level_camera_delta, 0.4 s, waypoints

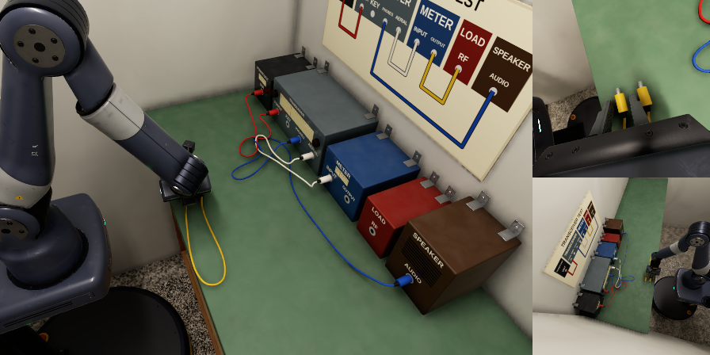R -182 713 628, -19 84 51, 94 1 34, 31. Base. Camera 730, 3 72 70, 100 -4 0

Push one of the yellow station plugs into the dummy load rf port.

R499499501500500500469 B500500500
